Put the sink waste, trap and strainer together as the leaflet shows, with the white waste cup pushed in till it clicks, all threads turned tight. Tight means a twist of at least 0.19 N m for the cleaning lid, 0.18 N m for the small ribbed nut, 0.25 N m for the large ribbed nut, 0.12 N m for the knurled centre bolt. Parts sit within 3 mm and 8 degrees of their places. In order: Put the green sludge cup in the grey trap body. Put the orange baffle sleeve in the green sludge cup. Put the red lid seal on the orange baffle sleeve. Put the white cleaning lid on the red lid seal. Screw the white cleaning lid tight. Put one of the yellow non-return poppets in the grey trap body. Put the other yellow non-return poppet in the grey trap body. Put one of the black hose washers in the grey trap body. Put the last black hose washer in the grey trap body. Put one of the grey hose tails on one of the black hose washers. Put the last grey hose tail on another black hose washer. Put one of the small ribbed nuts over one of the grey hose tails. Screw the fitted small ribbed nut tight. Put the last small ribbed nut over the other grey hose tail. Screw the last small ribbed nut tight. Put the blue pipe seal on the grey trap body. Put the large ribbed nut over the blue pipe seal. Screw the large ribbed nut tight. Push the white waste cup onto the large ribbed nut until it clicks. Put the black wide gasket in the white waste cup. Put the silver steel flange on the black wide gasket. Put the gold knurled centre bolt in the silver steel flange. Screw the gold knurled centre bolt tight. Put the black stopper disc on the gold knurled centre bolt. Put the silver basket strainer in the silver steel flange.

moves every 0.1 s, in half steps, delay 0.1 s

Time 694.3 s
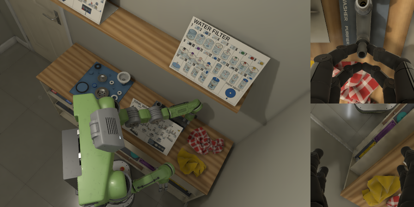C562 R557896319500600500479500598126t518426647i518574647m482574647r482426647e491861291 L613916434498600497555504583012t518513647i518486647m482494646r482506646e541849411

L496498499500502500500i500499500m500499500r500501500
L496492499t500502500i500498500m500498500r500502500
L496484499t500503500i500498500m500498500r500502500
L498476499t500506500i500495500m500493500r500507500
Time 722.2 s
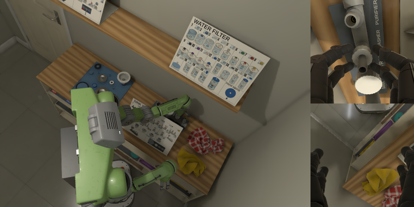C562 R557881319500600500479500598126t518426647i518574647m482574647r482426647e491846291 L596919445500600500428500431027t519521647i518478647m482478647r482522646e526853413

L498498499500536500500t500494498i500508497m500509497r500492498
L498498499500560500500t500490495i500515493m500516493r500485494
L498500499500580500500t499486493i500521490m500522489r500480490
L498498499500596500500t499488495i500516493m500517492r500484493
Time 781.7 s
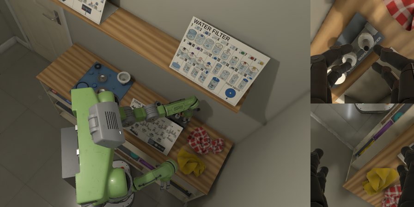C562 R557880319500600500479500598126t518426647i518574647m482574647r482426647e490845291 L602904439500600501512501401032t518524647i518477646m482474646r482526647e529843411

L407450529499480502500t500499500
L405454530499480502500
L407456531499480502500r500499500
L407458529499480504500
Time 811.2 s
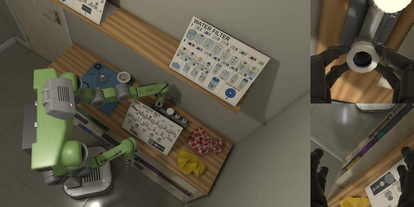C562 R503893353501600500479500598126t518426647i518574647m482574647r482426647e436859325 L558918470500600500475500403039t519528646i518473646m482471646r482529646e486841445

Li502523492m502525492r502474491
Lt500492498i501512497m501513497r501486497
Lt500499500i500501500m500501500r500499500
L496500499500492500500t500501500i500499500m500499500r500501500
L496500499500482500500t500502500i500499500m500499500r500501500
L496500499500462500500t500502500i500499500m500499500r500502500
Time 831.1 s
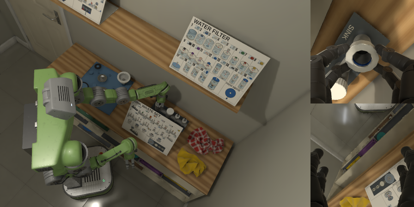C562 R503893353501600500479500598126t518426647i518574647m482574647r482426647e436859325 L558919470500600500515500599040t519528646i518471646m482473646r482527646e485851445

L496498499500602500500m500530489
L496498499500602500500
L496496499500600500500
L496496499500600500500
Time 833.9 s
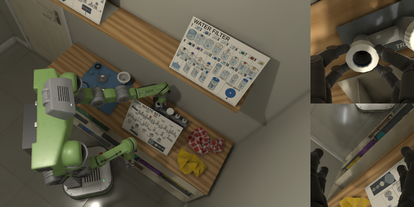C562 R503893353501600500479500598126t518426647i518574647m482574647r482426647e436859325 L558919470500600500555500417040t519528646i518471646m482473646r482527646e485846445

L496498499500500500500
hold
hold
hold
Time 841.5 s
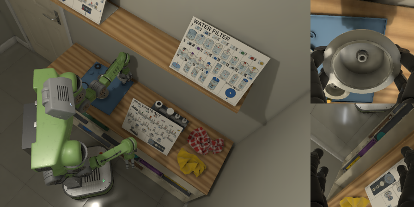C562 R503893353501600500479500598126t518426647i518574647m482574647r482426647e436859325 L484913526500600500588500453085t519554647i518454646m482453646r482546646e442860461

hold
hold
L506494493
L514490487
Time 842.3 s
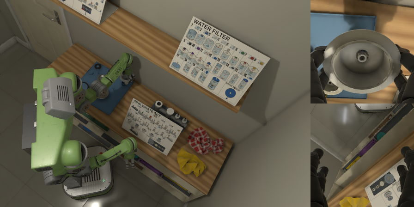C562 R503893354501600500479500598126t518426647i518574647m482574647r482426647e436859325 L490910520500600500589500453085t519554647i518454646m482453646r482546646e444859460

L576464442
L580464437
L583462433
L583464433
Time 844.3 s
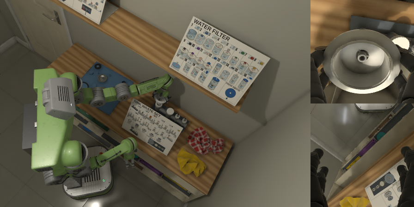C562 R503893353501600500479500598126t518426647i518574647m482574647r482426647e436859325 L558896470498600499590501456085t519555647i518454646m482453646r482546646e486839445

Li502523499m502523499r502479499
Li502523499m502523499r502479499
L496498501i502523499m502523499r502479499
Li502523499m502523499r502479499
Li502523499m502523499r502479499
Li502523499m502523499r502479499
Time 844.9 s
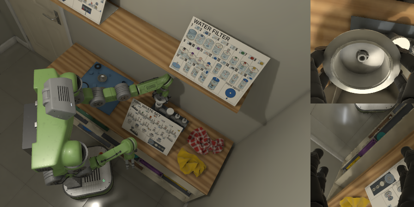C562 R503893353501600500479500598126t518426647i518574647m482574647r482426647e436859325 L558896470498600499590501456085t519555647i518454646m482453646r482546646e486840445

Li502523499m502523499r502479499
Li502523499m502523499r502479499
L496500499i502523499m502523499r502479499
L494504498t498485500i502523499m502523499r502479499
L495510496501500498500i502523499m502523499r502479499
L495514496501500496500i502523499m502523499r502479499
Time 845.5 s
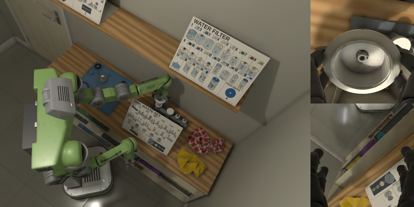C562 R503893353501600500479500598126t518426647i518574647m482574647r482426647e436859325 L558897470499600499590501456085t518555646i518454646m482453646r482546646e485841445

L494514498i502523499m502523499r502479499
L496510499t500485501i502523499m502523499r502479499
L498506499i502523499m502523499r502479499
Li502523499m502523499r502479499
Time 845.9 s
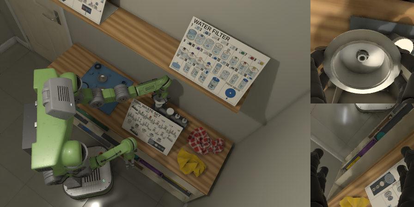C562 R503893353501600500479500598126t518426647i518574647m482574647r482426647e436859325 L558900470500600500590500456085t518555646i518454646m482453646r482546646e485843445

Li502523499m502523499r502479499
Li502523499m502522499r502479499
Li502523499m502522499r502479499
L497504497i502523499m502522499r502479499
L497514497i502523499m502522499r502479499
L497524497i502523499m502522499r502479499
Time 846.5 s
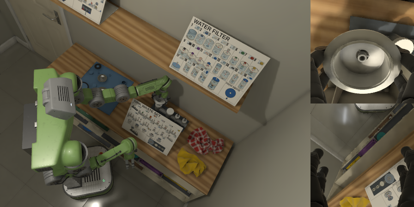C562 R503893353501600500479500598126t518426647i518574647m482574647r482426647e436859325 L558902470500600500590500456085t518555646i518454646m482453646r482546646e485844445

L498528499i502523499m502522499r502479499
L498530499i502523499m502522499r502479499
L498524499i502523499m502522499r502479499
L496518499i502523499m502522499r502479499
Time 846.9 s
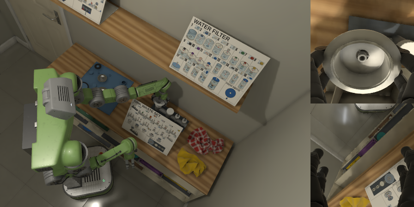C562 R503893353501600500479500598126t518426647i518574647m482574647r482426647e436859325 L558908470499600499590500456085t518555646i518454646m482453646r482546646e485846445

L496516499i502523499m502522499r502479499
L496516499i502523499m502522499r502479499
L497520497i502523499m502522499r502479499
L495528496i502523499m502522499r502479499
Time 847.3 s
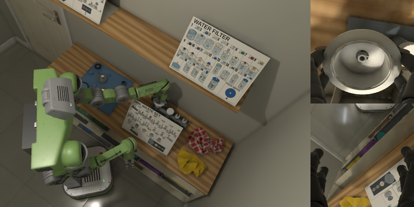C562 R502893353501600500479500598126t518426647i518574647m482574647r482426647e436859325 L558910470500600500590500456085t518555646i518454646m482453646r482546646e485846445

L494532498i502523499m502522500r502479500
L494536498t500484501i500525498m500524499r500477499
L494536498
L494526498
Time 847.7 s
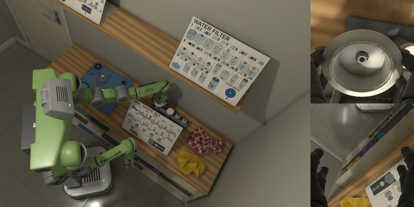C562 R502893353501600500479500598126t518426647i518574647m482574647r482426647e437859325 L558912470500600500590500456082t519553646i518455645m482455646r482545646e485846445

L494506498500500500500
L494494498
L494484498
L495478496
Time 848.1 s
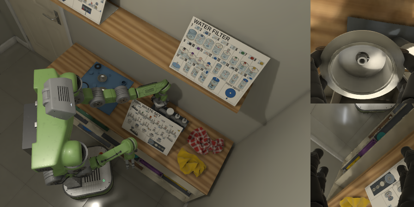C562 R503894353500600500479500598126t518426647i518574647m482574647r482426647e436859325 L558912470499600500590501456082t519553646i518455645m482455646r482545645e485847445

hold
hold
hold
hold
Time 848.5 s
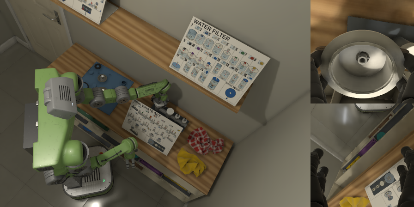C562 R503893354500600500479500598126t518426647i518574647m482574647r482426647e436859325 L558912470499600500590501456082t519553646i518455645m482455646r482545646e484848445

Lt500493501i500512500m500511500r500488500
L496478499t499500500i500500501m500501500r500499500
Lt500501500i500499500m500499500r500501500
L498478499t499500500i500499500m500499500r500501500
L498476499t500499500i500499499m500498500
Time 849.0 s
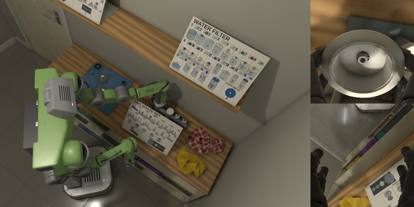C562 R503893354500600500479500598126t518426647i518574647m482574647r482426647e436859325 L558912470499600500590501456089t519558646i518453646m482453646r482549645e484847445

Lt500500501i500499500m500499500r500501500
L496486499t500504501i500490501m500490501r500509501
L498488499t500509500i500482501m500483500r500516501
L498488499t500515499i500477500m500478500r500522500
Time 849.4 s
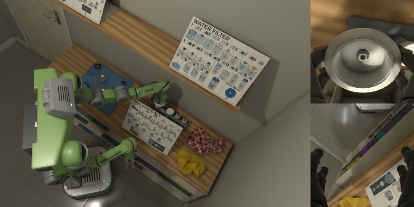C562 R503893353500600500479500598126t518426647i518574647m482574647r482426647e436859325 L558909470500600500590500456100t519562646i518446646m482447646r482554646e484847445

L496486499t500512499i500487500m500487500r500512500
L496476499t500503500i500496500m500496500r500504500
L498466499t500495501i500503500r500497500
L499458498t500494501
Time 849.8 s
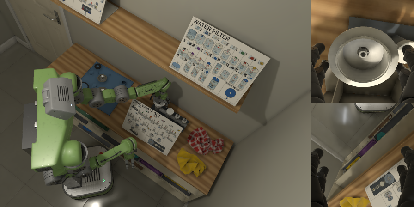C562 R503893353500600500479500598126t518426647i518574647m482574647r482426647e436859325 L557905470500600500590500456126t519573646i518430646m482431646r482570646e484845445

L499456498i500501500r500499500
L498472499
L496490499
hold
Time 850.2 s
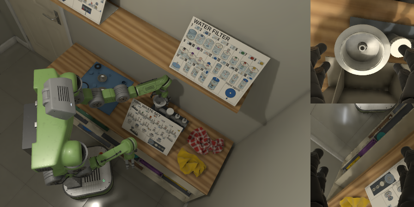C562 R503893353501600500479500598126t518426647i518574647m482574647r482426647e436859325 L558898470500600500590500456121t519569647i518432646m482432646r482568646e484843445

L498498499
L496496499t500498500i500504500m500503500r500496500
L485492502500498500500t500492500i500509500m500509500r500491500
L471488509500494500500t500489500i500513500m500512500r500487500
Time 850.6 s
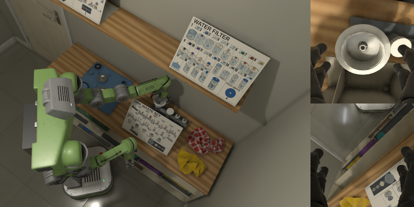C562 R503893353500600500479500598126t518426647i518574647m482574647r482426647e436859325 L557898470500600500590500456118t519567647i518434646m482434647r482566646e484843445

L453484514500490500500t500490500i500512500m500512500r500488500
L437482518500486500500t500493500i500512500m500512500r500487500
L418484525499482502500t500495500i500513500m500512500r500487500
L405486530499478502500t500495500i500512500m500512500r500487500
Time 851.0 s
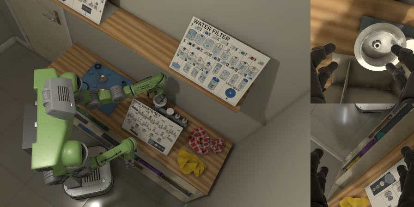C562 R503893353500600500479500598126t518426647i518574647m482574647r482426647e436859325 L544895474501600500594499465088t519555647i518451646m482450647r482549646e474849445

L398488532499476502500t500493500i500512500m500512500r500488500
L396490532499474502500t500492500i500512500m500512500r500488500
L396490532499474504500t500491500i500512500m500512500r500488500
L396492532499474504500t500490500i500512500m500512500r500488500
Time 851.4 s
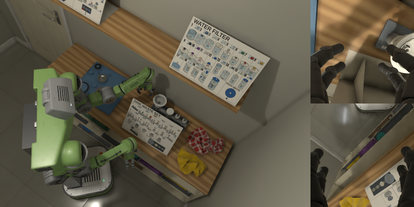C562 R503893353500600500479500598126t518426647i518574647m482574647r482426647e436859325 L523892481501600500599499483065t519546647i518465646m482464647r482535646e458854445

L396500532499474504500t500491500i500512500m500512500r500488500
L396510532499474504500t500488500i500512500m500512500r500488500
L398520532499476502500t500488500i500505500m500506500r500495500
L398528532499474502500t500488500i500505500m500505500r500495500
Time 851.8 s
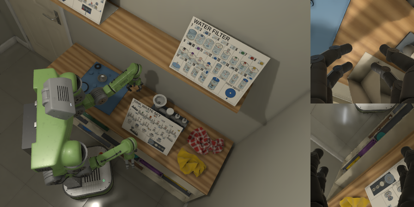C562 R503893353500600500479500598126t518426647i518574647m482574647r482426647e437859325 L501894488501600500600499502039t519532647i518478647m482477647r482522646e443857443

L398534530499474504500t500487500i500503500m500504500
L398534530499474504500t500496499i500508498m500509498r500492498
L401534529499474502500t500484494i500526490m500526490r500474490
L401534529501474502500t500498500i500501500m500501500r500499500
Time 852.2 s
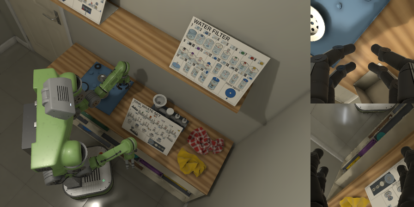C562 R503893353500600500479500598126t518426647i518574647m482574647r482426647e437859325 L482900494501600500598499519024t519522646i518483646m482483646r482517646e434861441

L401534529501474502500t500487496i500513495m500513495r500487495
L399532528499474502500t500504503i500487505m500488504r500512504
L399534528499474502500
L401534529501474502500
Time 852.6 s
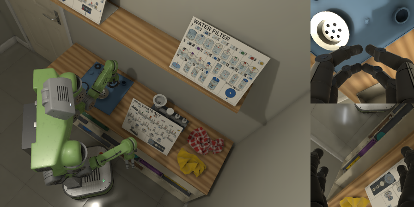C562 R503893353500600500479500598126t518426647i518574647m482574647r482426647e437859325 L462907501501600500593500537008t519514645i518490644m482490644r482510644e426867437

L401536529501474502500r500506502
L403536529500476500500
L403538529500476500500
L403538527501474502500
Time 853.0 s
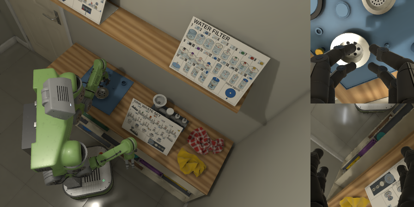C562 R503893353501600500479500598126t518426647i518574647m482574647r482426647e437859325 L441915507501600499584499554021t519519647i518482647m482482646r482519647e420871435

L403538527501474502500
L403536527501474502500
L408536527501476502500
L415534524501478502500
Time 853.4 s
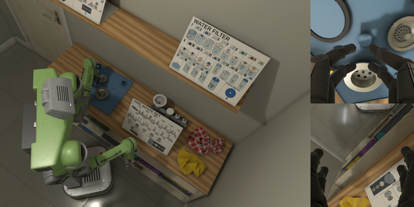C562 R503893353501600500479500598126t518426647i518574647m482574647r482426647e437859325 L418924514500600499571500570021t519519647i518482647m482482646r482519647e416875438

L430530520502480501500
L444526516502484501500
L459516512501488502500
L475510508501492502500
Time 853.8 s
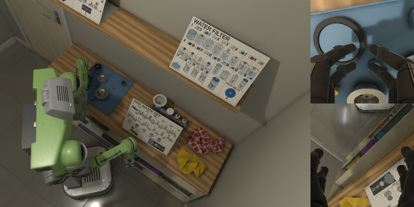C562 R503893353501600500479500598126t518426647i518574647m482574647r482426647e437859325 L406930518501600500562500578021t519519647i518482647m482482646r482519647e414877441

L487504501
L496500499
L501498498500500500500
L501498498
hold
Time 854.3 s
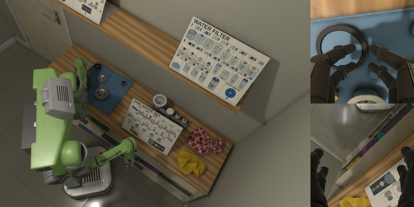C562 R503893353501600500479500598126t518426647i518574647m482574647r482426647e437859325 L404931518500600500560500580021t519519647i518482647m482482646r482519647e413877443

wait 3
L501500498
hold
L501498498
hold
hold
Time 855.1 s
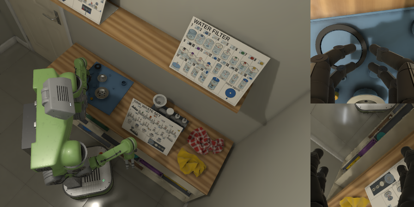C562 R503893353501600500479500598126t518426647i518574647m482574647r482426647e437859325 L404931518500600500560500580021t519519647i518482647m482482646r482519647e414877442

R499502498 L501510498t500495500i500505500m500504500r500495500
L502520501
L502522499t500495500i500505500m500504500r500494500
L502518499t500495500i500505500m500504500r500494500
